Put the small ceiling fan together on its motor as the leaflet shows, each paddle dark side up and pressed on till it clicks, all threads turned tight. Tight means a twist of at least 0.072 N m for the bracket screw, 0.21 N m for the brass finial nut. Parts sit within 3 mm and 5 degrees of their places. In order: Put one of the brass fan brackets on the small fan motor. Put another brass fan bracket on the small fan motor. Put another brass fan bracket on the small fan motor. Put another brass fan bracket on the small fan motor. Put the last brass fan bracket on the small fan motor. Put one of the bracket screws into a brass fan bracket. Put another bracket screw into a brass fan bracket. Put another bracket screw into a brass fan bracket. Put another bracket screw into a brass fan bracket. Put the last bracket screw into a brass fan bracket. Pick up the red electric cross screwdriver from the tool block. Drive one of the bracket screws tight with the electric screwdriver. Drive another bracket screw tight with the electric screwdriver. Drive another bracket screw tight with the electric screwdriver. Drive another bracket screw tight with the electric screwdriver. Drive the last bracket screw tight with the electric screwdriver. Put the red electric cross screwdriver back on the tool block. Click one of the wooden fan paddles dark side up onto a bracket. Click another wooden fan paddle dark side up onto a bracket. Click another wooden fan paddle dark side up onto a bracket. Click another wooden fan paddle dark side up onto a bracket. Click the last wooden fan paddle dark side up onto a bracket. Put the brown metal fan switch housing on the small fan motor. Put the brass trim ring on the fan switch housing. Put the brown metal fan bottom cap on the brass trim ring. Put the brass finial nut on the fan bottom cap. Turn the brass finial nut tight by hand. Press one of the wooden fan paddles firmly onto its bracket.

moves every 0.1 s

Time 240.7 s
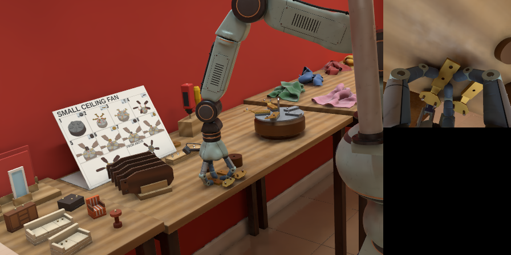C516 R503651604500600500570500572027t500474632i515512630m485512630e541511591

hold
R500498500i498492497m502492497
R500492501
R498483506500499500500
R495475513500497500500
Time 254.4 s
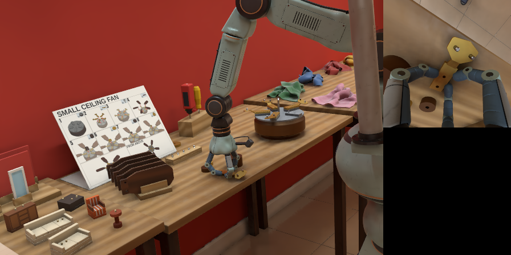C516 R511651615500600500430500428027t500474633i515512631m485512631e545509598

R502485505
R505477512t500510495i499491497m501491497
R508471521
R512469531
R517469539
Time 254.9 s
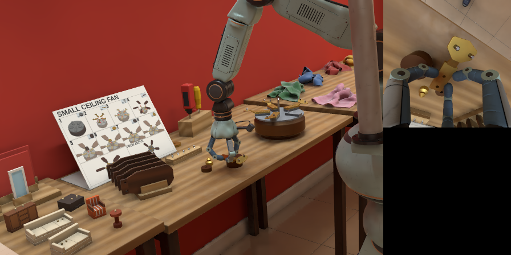C516 R515638624500600500430500428027t500474633i515512631m485511631e553500601

R521471545
R523474546500500499500
R526476546500499499500t500510494i501491497m500491497
R529478546
R532480546
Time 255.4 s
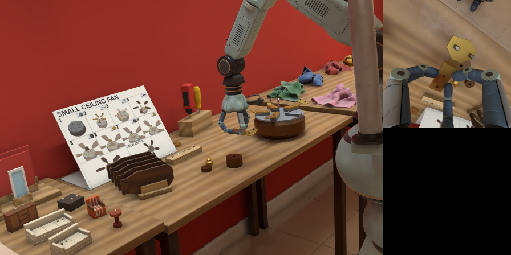C516 R528624649500600500431500427027t500474633i515511631m485511631e567493610

R535484544500500499500t500510495i495494495m505495495
R537486544500499499500
R539489542
R542491541500499500500
R544494538
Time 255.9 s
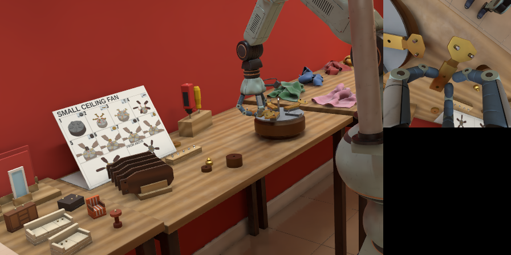C516 R549616673501600499432500427025t500474633i513512630m487512629e580492620

R547497536
R547500534501499500500
R549503532
R548506528500499500500
R545509524
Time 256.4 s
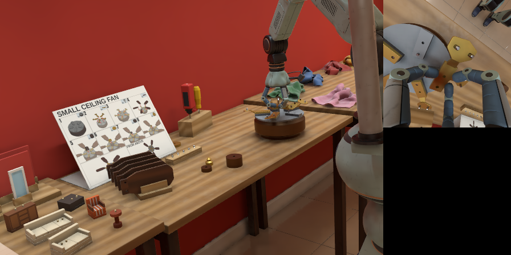C516 R576617691500600499433499425025t500474633i513512630m487512629e593496630

R538510519501499500500
R529509514
R518507508
R507503503
hold
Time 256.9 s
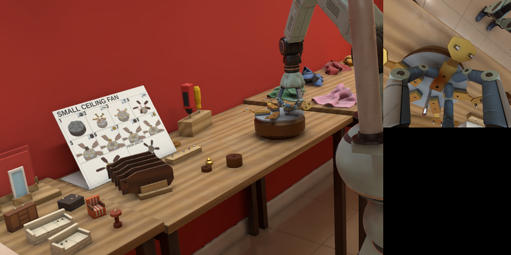C516 R589621698500600500434500425025t500474633i513512630m487512629e600499635

hold
hold
hold
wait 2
R500500500499500500500
R500502500497500499500
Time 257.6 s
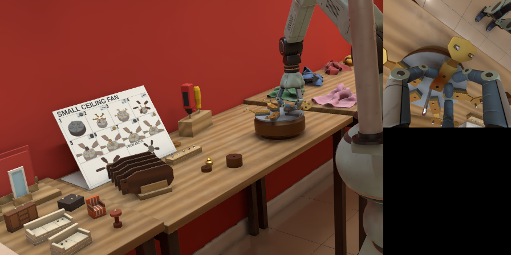C516 R589621698500600499434499425025t500474633i513512630m487512629e600500635

R500503501496501499500
R499504501496501499500
R499503501496500499500
R499504500496500498500
R500504500497501499500
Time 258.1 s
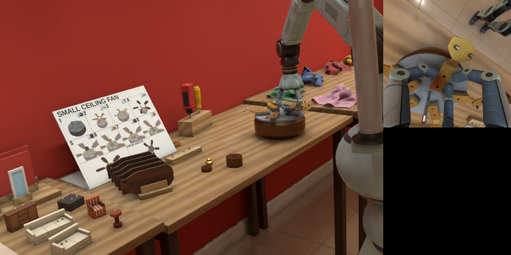C516 R589623698503600491433495426025t500474633i513512630m487512629e599504638

R500504500
R500505500500500501500
R500505500501500501500
R500505500502500501500
R500504500
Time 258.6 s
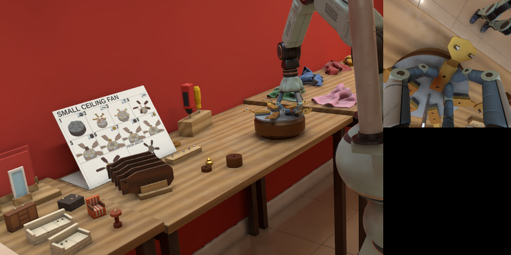C516 R589626698501600492433495426025t500474633i513512630m487512629e599506639

R500503500501500501500
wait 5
R500500500
hold
hold
hold
Rt500509496i497495497m503495498
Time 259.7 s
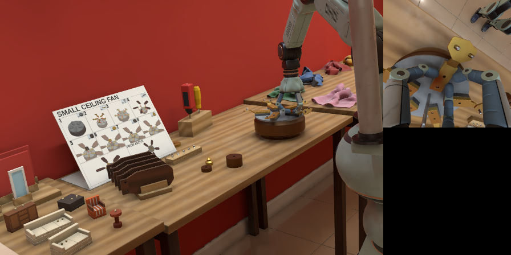C516 R589626698501600493433495426025t500474632i513512630m487512629e600506638

Rt500505498i501498499m498498500
Rt500500499i508501502m492501503
Rt500497500i511503503m489503503
Ri511503503m489503503
Rt500497500i509502502m491502502
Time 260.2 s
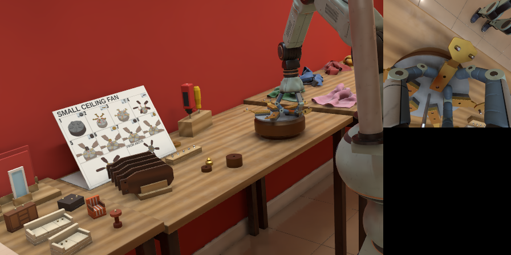C516 R589626698501600493433495426035t500473632i521514632m480514632e600506639

Rt500499501i503500501m496500501
Rm499499500
Rt500501500i499499500m501499500
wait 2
R500498500
R500495500
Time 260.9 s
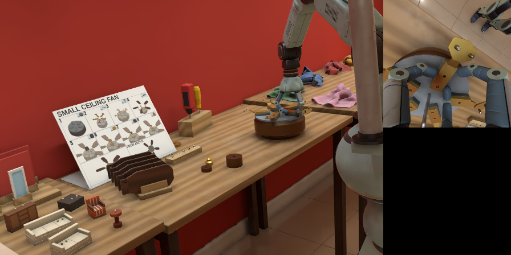C516 R589626698501600493433495426041t500472633i525514633m475514633e600505638

R500491500
R500489500
R500489500
R500491500
hold
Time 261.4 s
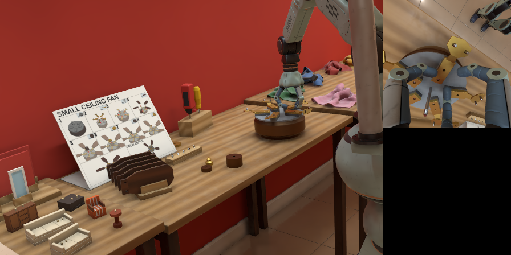C516 R589620698501600493433495426041t500472633i525514633m475514633e600502637

hold
hold
hold
R491496497500497500500t500505500i495498500m504498500
R479493493500493500500
R465491489500489500500i495497500m504498500
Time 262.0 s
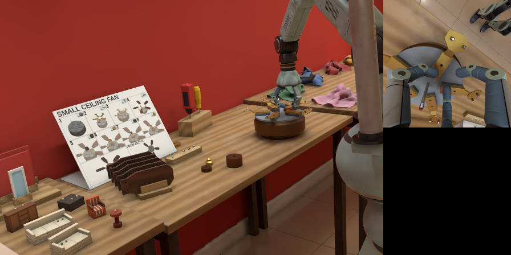C516 R584619697501600493437495423035t500475633i522513633m478513633e598501635

R455492487501486501500t500503500i496498499m504498500
R447495487501484501500
R442498486501483501500t500500499i497498498m502499499
R440503486501483501500t500502498i494496497m505497497
R440507486500483501500t500500499i499499499m502499499
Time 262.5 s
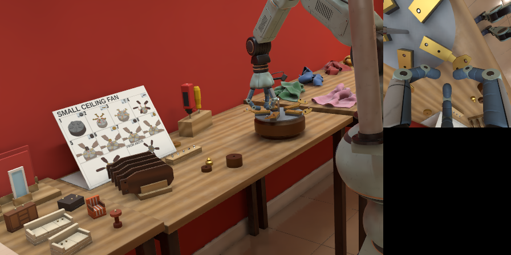C516 R555617689502600495463496407025t500478632i517510631m482510632e583501629

R441511486500484501500t500503499i496498498m505497498
R441515486501485501500t500500502i503502502m498501502
R443518486501485502500
R444520485501485502500
R448521487501487501500
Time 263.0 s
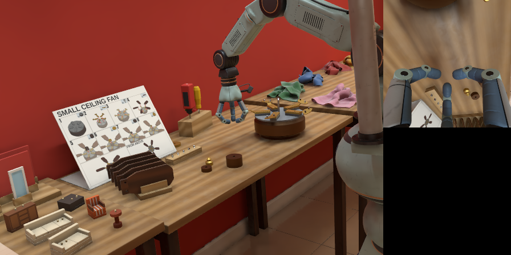C516 R523626681502600496492497400025t500479633i518510632m482510632e566514626

R453522489501489501500
R464519492501492502500
R476514495501495501500
R488507498501497501500
R497502499500499501500
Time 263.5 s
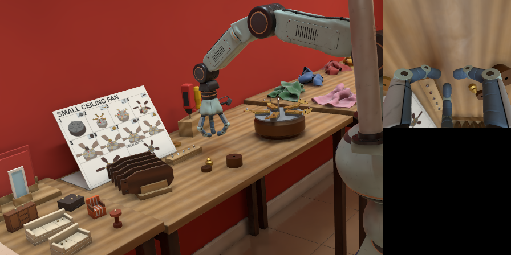C516 R506634677502600498505498400026t500479633i518510632m482510633e557527624

hold
hold
B501501500
B507505501
B516513501
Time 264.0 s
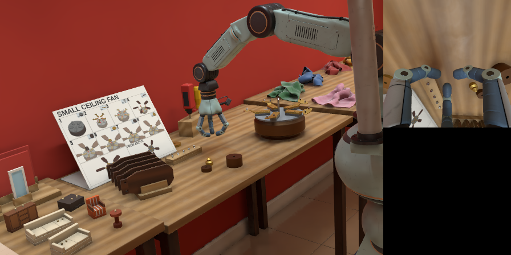C516 R504634677501600498506498400026t500479633i518510632m482510633e555527624

B525520502
B528522502
B524518502
B512509501
hold
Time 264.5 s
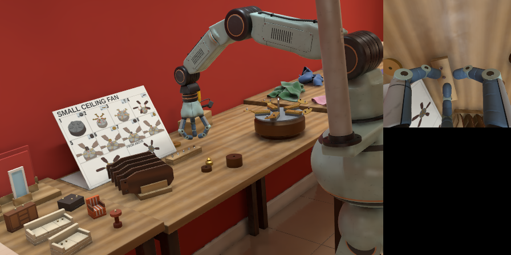C516 R488635677502600498506498400026t500479633i518510632m482510633e540526625

hold
hold
hold
hold
hold
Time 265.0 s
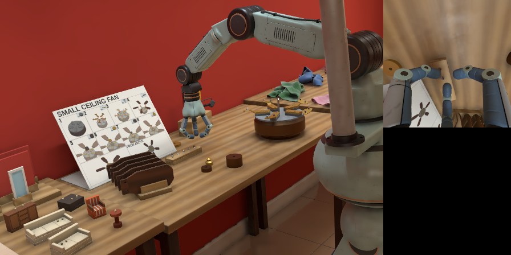C516 R490634677501600498506498400026t500479633i518510632m482510633e541526625

hold
hold
hold
R492502494500498500500
R483503488500495500500
